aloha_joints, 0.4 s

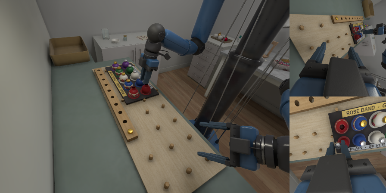R joints 8 -2 117 -1 -105 5, 443 -270 130, 17 -4 -98, -24 -97 0, 23. L joints 10 14 87 55 -97 -36, 545 110 167, 12 -81 -58, -64 -51 57, 75. Torso joints 808. Base. Camera 836 129 511, -53 -53 -66, -74 67 7
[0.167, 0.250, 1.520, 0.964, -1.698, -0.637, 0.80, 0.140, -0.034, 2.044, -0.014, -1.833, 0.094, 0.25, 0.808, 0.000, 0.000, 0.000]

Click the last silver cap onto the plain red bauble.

[0.167, 0.250, 1.520, 0.963, -1.697, -0.637, 0.80, 0.200, -0.116, 2.101, -0.007, -1.812, 0.037, 0.00, 0.808, 0.000, 0.000, 0.000]
